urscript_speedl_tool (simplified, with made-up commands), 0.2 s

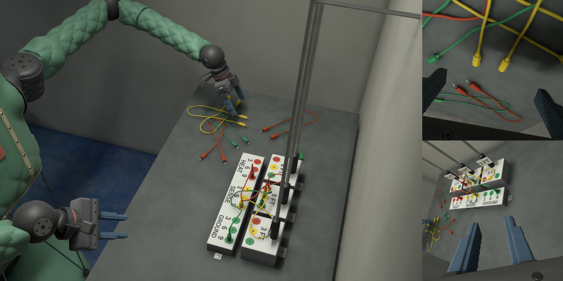R -196 942 721, 74 56 38, 7 50 -87, 30. L 117 1177 1482, 47 85 -23, 31 9 95, 110. Base. Camera 1249, 1 68 74, 100 -1 0

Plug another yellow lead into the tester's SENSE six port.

right: speedl(in_tool([0.000, 0.000, 0.000, 0.00, 0.00, 0.00]), a=5)
right: rq_move(185)
left: speedl(in_tool([0.007, 0.024, 0.002, -0.13, 0.03, 0.17]), a=5)
left: rq_move(0)
set_base([0.000, 0.000, 0.00])
